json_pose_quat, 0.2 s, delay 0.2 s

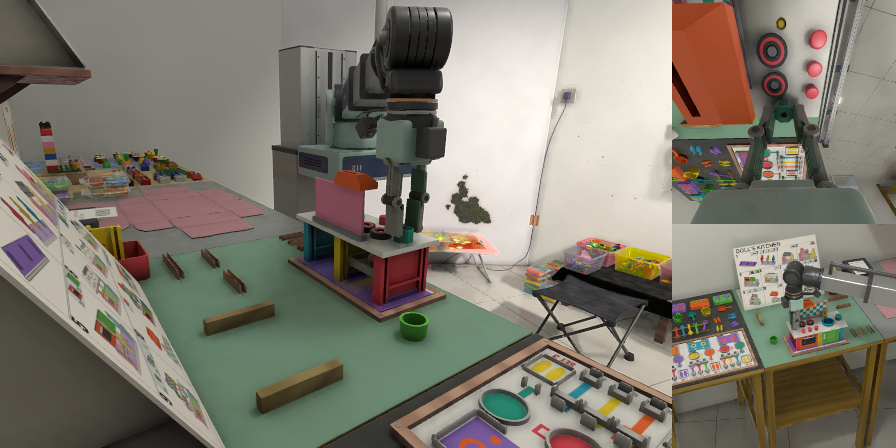R 682 -391 119, 0 0 -100, -1 100 0, 24. Camera 1064 -766 269, -79 54 -28, 56 83 1
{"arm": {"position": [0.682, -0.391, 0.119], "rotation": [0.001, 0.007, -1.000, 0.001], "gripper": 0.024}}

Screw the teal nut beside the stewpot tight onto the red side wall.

{"arm": {"rotation": [0.001, -0.162, -0.987, 0.001], "gripper": 0.039}}
